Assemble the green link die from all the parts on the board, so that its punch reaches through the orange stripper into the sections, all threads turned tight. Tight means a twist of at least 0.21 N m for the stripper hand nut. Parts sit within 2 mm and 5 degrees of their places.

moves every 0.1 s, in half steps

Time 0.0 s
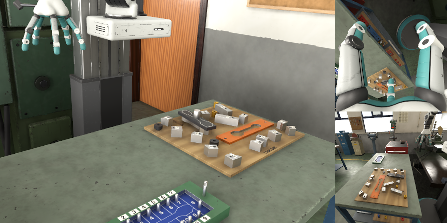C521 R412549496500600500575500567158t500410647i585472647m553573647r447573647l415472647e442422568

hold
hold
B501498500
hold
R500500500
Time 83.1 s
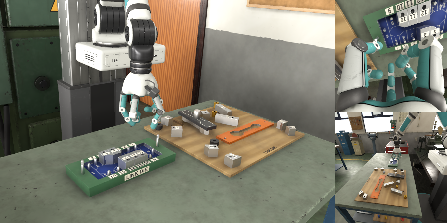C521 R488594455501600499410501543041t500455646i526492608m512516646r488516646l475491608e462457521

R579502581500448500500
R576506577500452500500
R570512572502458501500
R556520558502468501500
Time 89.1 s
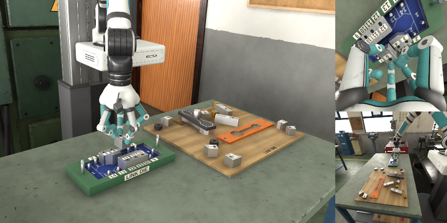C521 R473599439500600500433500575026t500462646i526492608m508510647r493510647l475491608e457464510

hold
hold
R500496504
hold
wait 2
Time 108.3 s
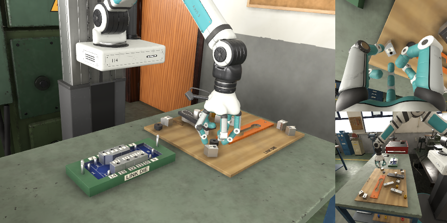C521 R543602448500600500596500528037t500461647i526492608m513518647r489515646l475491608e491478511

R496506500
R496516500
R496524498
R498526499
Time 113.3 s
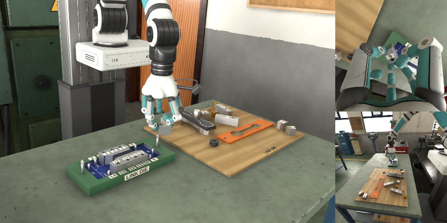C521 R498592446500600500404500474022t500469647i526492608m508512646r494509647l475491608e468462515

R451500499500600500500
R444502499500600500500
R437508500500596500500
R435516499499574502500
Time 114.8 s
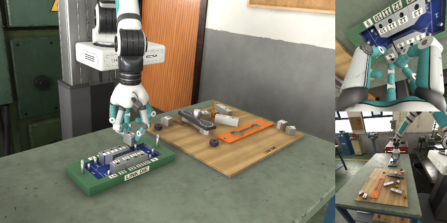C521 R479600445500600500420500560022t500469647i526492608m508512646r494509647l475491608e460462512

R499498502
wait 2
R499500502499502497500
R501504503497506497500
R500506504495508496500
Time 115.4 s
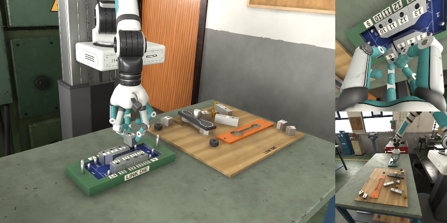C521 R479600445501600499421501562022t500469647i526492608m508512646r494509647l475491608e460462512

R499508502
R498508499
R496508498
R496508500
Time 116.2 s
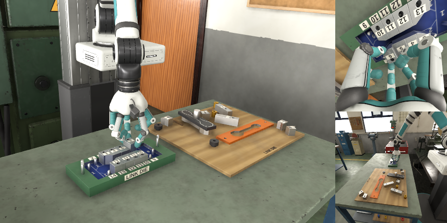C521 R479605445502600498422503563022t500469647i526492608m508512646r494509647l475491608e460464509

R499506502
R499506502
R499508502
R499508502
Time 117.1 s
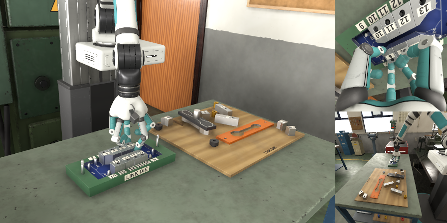C521 R479608445502600498422503563022t500468647i526492608m508512646r494509647l475491608e461466507

Rt500504499m501498502r501498500
R499500502t500492499m505506500r495506500
Rt500488498m505506500r495506501
Rt500486497r495506500
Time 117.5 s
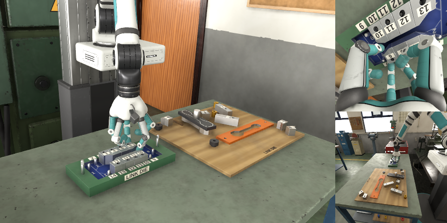C521 R479608445502600498422503563034t500459646i526492608m511516646r491512647l475491608e461466507

Rt500496500m504506499r495506500
Rt500504501m504507499r495506500
Rt500508502m502505499r495506500
Rt500505501m499499500r496505501
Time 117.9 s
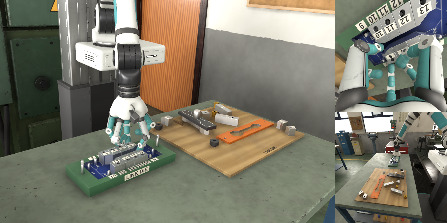C521 R479609445502600498422503563042t500461647i526492608m515522645r487518646l475491608e461466507

Rm497496500r498503502
Rr501499502
Rr505494500
Rr505494500
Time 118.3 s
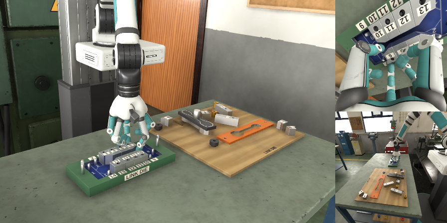C521 R479608445502600498422503563037t500462647i526492608m512518645r489516647l475491608e461466508

Rm500499500r506494500
Rr504496500
R500494500r501499500
R500484500r498504500
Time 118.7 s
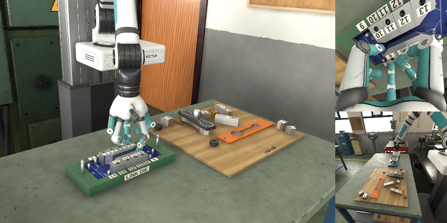C521 R479608445502600498422503563032t500462647i526492608m512517646r493511647l475491608e461466508

R503468508500498500500r496505500
R513452521499492502500t500501500m500500501
R533446540499476502500r497503500
R555452562500456500500
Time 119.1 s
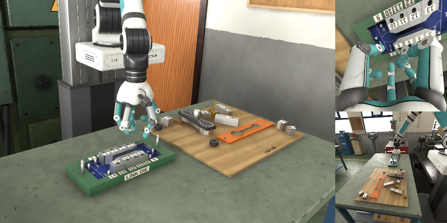C521 R484598451502600497415503552036t500463647i526492608m512517646r489516647l475491608e461460515

R568466576501436503500t500501500m500499500
R572480582501418503500
R574488583499408502500
R570494581500404500500
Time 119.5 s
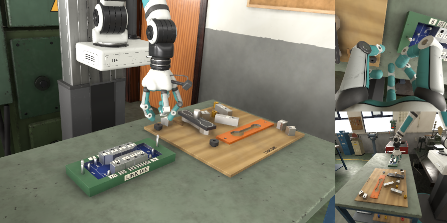C521 R501594468501600497400501491036t500463647i526492608m512516646r488517647l475491608e466454527

R568498580502402501500
R569500579502404501500
R570498577502404501500
R569498579502404501500
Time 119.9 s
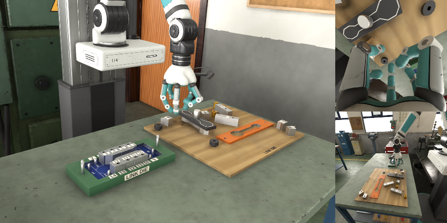C521 R517594486500600499433499426036t500463647i526492608m512516646r488517647l475491608e472453534

R569500579502404501500
R569502579502402501500
R571504579502408501500
R574508583503420499500
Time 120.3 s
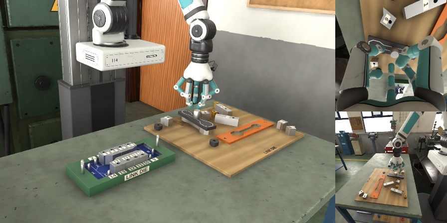C521 R533595504499600499498499400036t500463647i526492608m512516646r488517647l475491608e479453540

R565516577503438499500
R553524561501460498500
R535526541501478498500
R516524520
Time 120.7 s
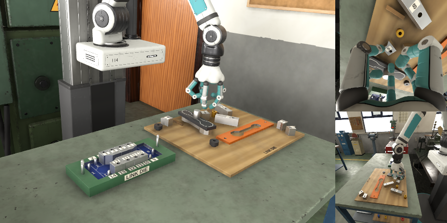C521 R544600516499600499526500403036t500463647i526492608m512516646r488517647l475491608e487456544

R502516505501498498500
hold
hold
R498498499
hold
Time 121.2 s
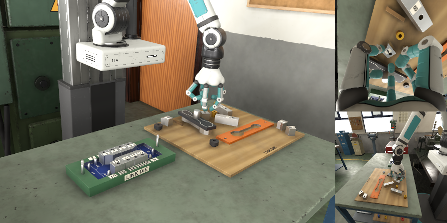C521 R544602516500600500526500404036t500463647i526492608m512516646r488517647l475491608e489457543

hold
hold
R496496498
hold
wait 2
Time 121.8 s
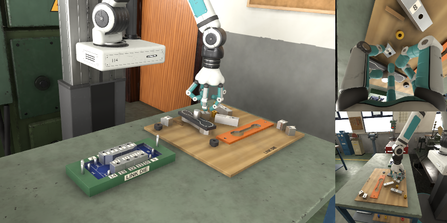C521 R544602516500600500526500403036t500463647i526492608m512516646r488517647l475491608e489457543

R497508501
R497518501500502500500
R497524501
R496526500
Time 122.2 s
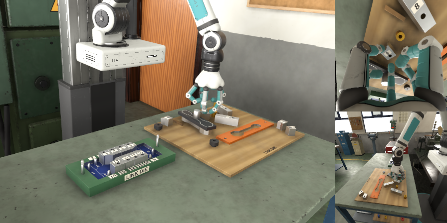C521 R544605516500600500525500403036t500463647i526492608m512516646r488517647l475491608e491459542

R496522500
R497516501
R497508501
hold
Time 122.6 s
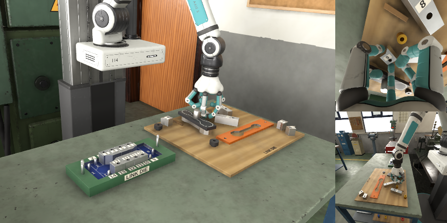C521 R544609516500600500525500403036t500463647i526492608m512516646r488517647l475491608e494461541

hold
hold
R498498499t500506500m495494500r504493500
hold
Rm495494500r504494500
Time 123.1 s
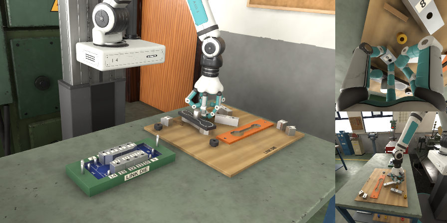C521 R544609516500600500525500403025t500468647i526492608m509512647r491512647l475491608e494461541

Rm498497500
Rt500503499m498496499r503496499
Rt500504498m497495499r504495498
Rt500506498m497494498r505494496
Rt500507497m497494497r505493495
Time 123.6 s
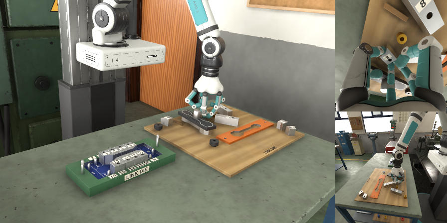C521 R543609516500600500525500403022t500468647i526492608m507510648r493510648l475491608e494461541

Rt500508497m497494496r505493494
Rt500510496m497495496r505494495
hold
hold
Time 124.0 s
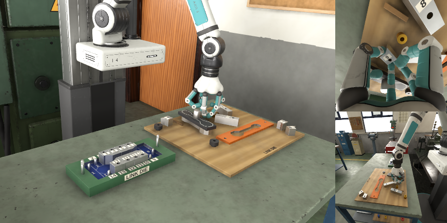C521 R543609516500600500525500403021t500469647i526492608m508510647r494510646l475491608e494461541

R497486501
R496472498
R495452496
R490436487500502500500
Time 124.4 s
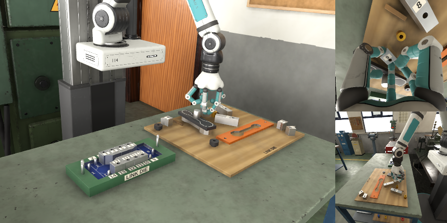C521 R543604515500600500525500403021t500469647i526492608m508510647r494510646l475491608e490458542

R479430467500504500500
R465438444
R452458422502494501500
R444476405500486500500
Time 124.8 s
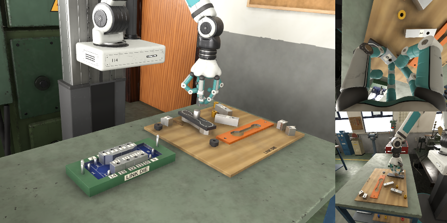C521 R536592504500600500526500403021t500469647i526492608m508510647r494510646l475491608e480453542

R439488397500480500500
R438494394500476500500
R437498396499474502500
R437498396497472501500
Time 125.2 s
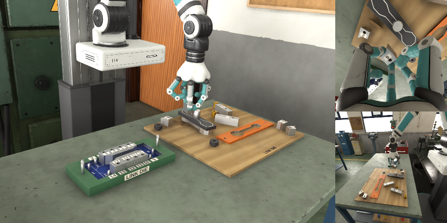C521 R523590481500600501542501409021t500469647i526492608m508510647r494510646l475491608e475455533

R437498396498470499500
R435498395500470500500
R438498394497472501500
R439500397497474501500
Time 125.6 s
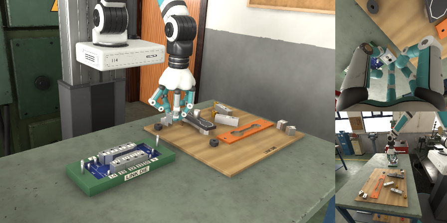C521 R510590457500600501561500421021t500469647i526492608m508510647r494510646l475491608e471459522

R439504401499480502500
R443512407499490502500
R455522425498500499500
R468530448498504499500
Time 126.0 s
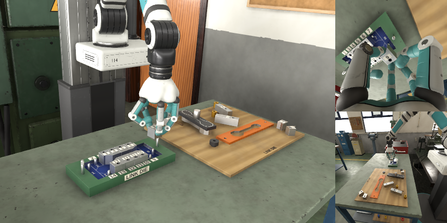C521 R498593437500600501568500426021t500469647i526492608m508510647r494510646l475491608e468466510

R483530473
R494522493
R499510502
hold
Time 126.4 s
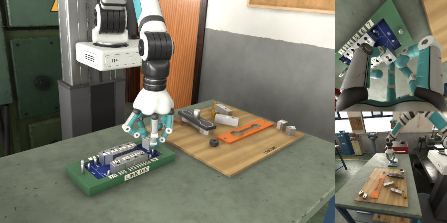C521 R496599433500600500567500426021t500469647i526492608m508510647r494510646l475491608e468470506

hold
hold
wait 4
R499500502500502500500
R499504502503504499500
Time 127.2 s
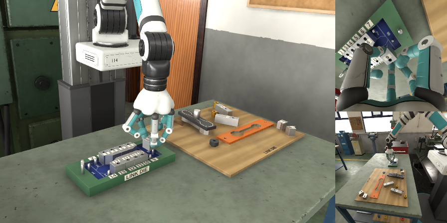C521 R496599433500600500566500425021t500469647i526492608m508510647r494510646l475491608e468470506

R498508499505506498500
R498508499
R497508501
R497508501
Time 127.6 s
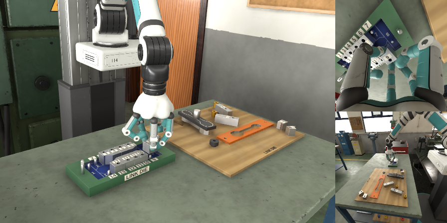C521 R496601433501600502564501423021t500469647i526492608m508510647r494510646l475491608e468472504

R496508500
R496508498
R498508499
R499508502
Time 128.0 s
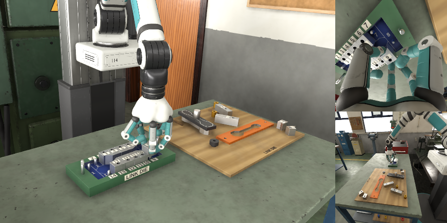C521 R495604433501600502564501423021t500469647i526492608m508510647r494510646l475491608e468473503

R499506502
R499506502
R499506502
R499506502
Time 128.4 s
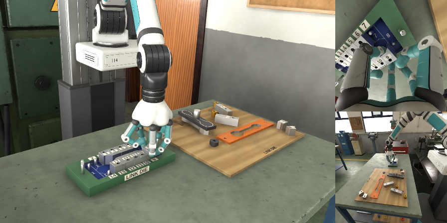C521 R495606433501600502564501424021t500469647i526492608m508510647r494510646l475491608e469474502

R499506502
R499506502
R499506502
hold
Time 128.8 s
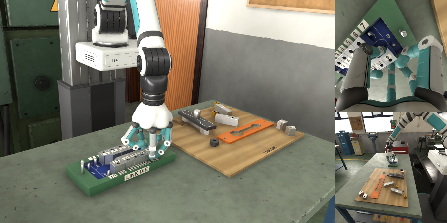C521 R495608433501600502564501424021t500469647i526492608m508510647r494510646l475491608e469475501

hold
Rt500496500m502503500r497504500
Rt500488500m505506500r495506500
Rt500484499m505506500r495506500
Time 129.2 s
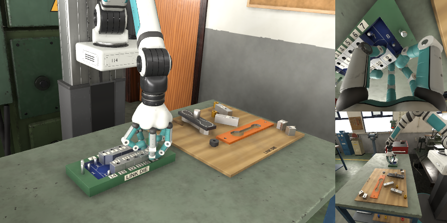C521 R495608433501600502564501424027t500465647i526492608m509512647r492513646l475491608e469475501

Rt500490499m505506500r495506500
Rt500502500m502503500r497503500
Rt500507501m500501500r499501501
Rt500507501
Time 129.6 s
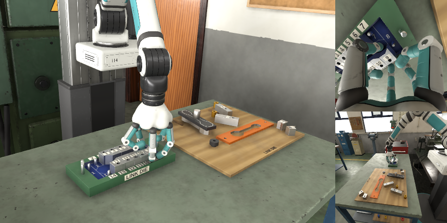C521 R496608433501600502564501424040t500459646i526492608m513517647r488518646l475491608e469475501

Rt500504500
hold
Rr500499500
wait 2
R497488501
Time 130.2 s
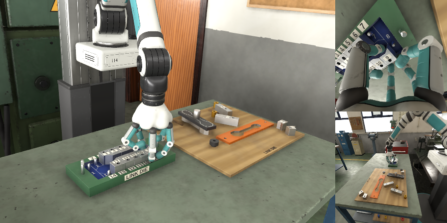C521 R496608433501600502564501424036t500463647i526492608m512517647r488517647l475491608e469475501

R499476502
R506458507500498500500
R516448513500494500500
R542452528498488499500
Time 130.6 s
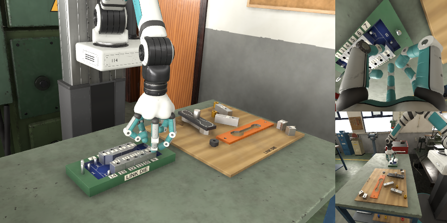C521 R497600434501600502566501425036t500463647i526492608m512517647r488517647l475491608e469471505

R569462544500480500500
R589476557500470500500
R598488562500464500500
R601494566498460499500
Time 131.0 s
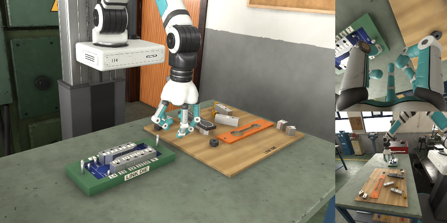C521 R516595445500600502580501440036t500463647i526492608m512517647r488516647l475491608e476467512

R602498566499456497500
R602498566501454498500
R603498564501454498500
R601500564501452498500
